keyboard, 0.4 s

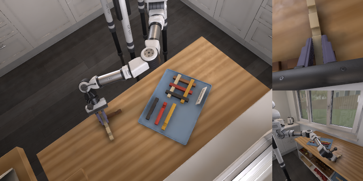R -311 1062 369, 31 70 -65, -91 0 -42, 17. Base. Camera 1092, -11 88 46, 99 13 0

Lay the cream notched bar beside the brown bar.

> f10 x7
